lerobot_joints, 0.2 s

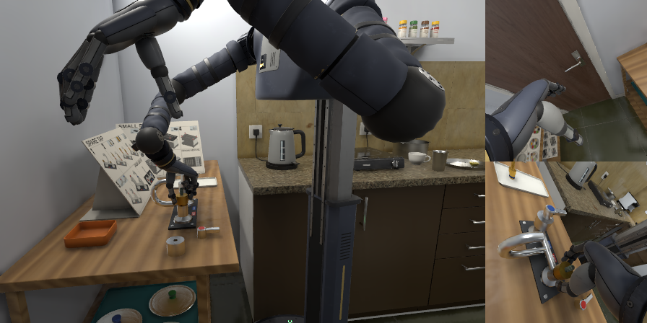R joints 62 19 -102 83 89 -95 -141, 369 -113 85, 0 0 -100, -88 -48 0, 41, tips 15 19 124, 24 75 126, 7 75 125, -10 40 65, -22 39 59. L joints 23 51 0 120 50 -96 23, 494 359 376, 0 0 -100, -100 0 0, 96, tips 15 12 123, 21 -106 124, 4 -106 125, -13 -107 122, -28 -104 102. Torso joints 911. Base. Camera 491 762 392, -34 -91 -22, -94 35 -1
{"right_j1.pos": 62.2, "right_j2.pos": 18.8, "right_j3.pos": -102.5, "right_j4.pos": 82.8, "right_j5.pos": 89.1, "right_j6.pos": -95.3, "right_j7.pos": -140.6, "right_grip.pos": 43, "right_thumb_x.pos": 15.0, "right_thumb_y.pos": 18.8, "right_thumb_z.pos": 124.5, "right_index_x.pos": 24.1, "right_index_y.pos": 74.5, "right_index_z.pos": 125.9, "right_middle_x.pos": 6.7, "right_middle_y.pos": 74.9, "right_middle_z.pos": 125.3, "right_ring_x.pos": -9.6, "right_ring_y.pos": 40.2, "right_ring_z.pos": 65.4, "right_little_x.pos": -21.7, "right_little_y.pos": 39.1, "right_little_z.pos": 59.3, "left_j1.pos": 23.5, "left_j2.pos": 51.1, "left_j3.pos": 0.4, "left_j4.pos": 120.5, "left_j5.pos": 49.7, "left_j6.pos": -96.5, "left_j7.pos": 23.3, "left_grip.pos": 100, "left_thumb_x.pos": 15.0, "left_thumb_y.pos": 12.0, "left_thumb_z.pos": 123.1, "left_index_x.pos": 21.1, "left_index_y.pos": -105.6, "left_index_z.pos": 124.2, "left_middle_x.pos": 4.0, "left_middle_y.pos": -106.2, "left_middle_z.pos": 125.3, "left_ring_x.pos": -12.6, "left_ring_y.pos": -106.9, "left_ring_z.pos": 121.5, "left_little_x.pos": -28.2, "left_little_y.pos": -104.4, "left_little_z.pos": 102.2, "t1.pos": 910.7, "forward.pos": 0.0, "left.pos": 0.0, "turn_left.pos": 0.0}

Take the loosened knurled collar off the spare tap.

{"right_j1.pos": 61.4, "right_j2.pos": 21.5, "right_j3.pos": -100.2, "right_j4.pos": 82.1, "right_j5.pos": 93.3, "right_j6.pos": -91.6, "right_j7.pos": -132.6, "right_grip.pos": 42, "right_thumb_x.pos": 14.9, "right_thumb_y.pos": 19.1, "right_thumb_z.pos": 124.4, "right_index_x.pos": 24.1, "right_index_y.pos": 74.4, "right_index_z.pos": 125.9, "right_middle_x.pos": 6.6, "right_middle_y.pos": 74.9, "right_middle_z.pos": 125.3, "right_ring_x.pos": -9.6, "right_ring_y.pos": 40.3, "right_ring_z.pos": 65.1, "right_little_x.pos": -21.5, "right_little_y.pos": 39.1, "right_little_z.pos": 59.3, "left_j1.pos": 23.6, "left_j2.pos": 51.1, "left_j3.pos": 0.2, "left_j4.pos": 120.5, "left_j5.pos": 49.6, "left_j6.pos": -96.6, "left_j7.pos": 23.4, "left_grip.pos": 100, "left_thumb_x.pos": 15.0, "left_thumb_y.pos": 11.9, "left_thumb_z.pos": 123.1, "left_index_x.pos": 21.1, "left_index_y.pos": -105.6, "left_index_z.pos": 124.2, "left_middle_x.pos": 4.0, "left_middle_y.pos": -106.2, "left_middle_z.pos": 125.3, "left_ring_x.pos": -12.6, "left_ring_y.pos": -106.9, "left_ring_z.pos": 121.5, "left_little_x.pos": -28.2, "left_little_y.pos": -104.3, "left_little_z.pos": 102.2, "t1.pos": 910.6, "forward.pos": 0.1, "left.pos": 0.0, "turn_left.pos": 0.0}
